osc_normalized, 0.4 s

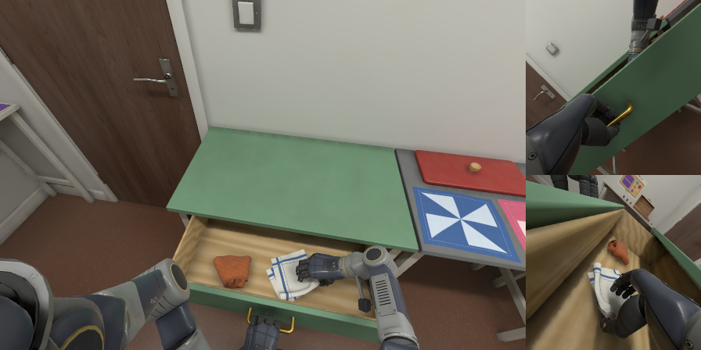R 398 -89 651, 0 17 -98, 2 98 17, 52, tips 15 13 124, 21 80 125, 4 80 125, -13 81 122, -26 79 112. L 236 14 695, 51 -4 -86, -86 9 -51, 0, tips 16 -48 122, 22 -57 125, 5 -51 125, -13 -54 121, -27 -59 108. Base. Camera 111 14 1455, 65 13 -75, 19 -98 0

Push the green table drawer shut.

[-0.001, -0.055, 0.201, 0.000, 0.000, 0.000, -0.09, 0.000, 0.000, 0.000, 0.000, 0.000, 0.000, 0.000, 0.000, 0.000, 0.000, 0.000, 0.000, 0.000, 0.000, 0.000, 0.000, 0.000, 0.000, 0.000, 0.000, 0.000, 1.00, 0.000, 0.000, 0.000, 0.000, 0.000, 0.000, 0.000, 0.000, 0.000, 0.000, 0.000, 0.000, 0.000, 0.000, 0.000, 0.000, 0.000, 0.000]
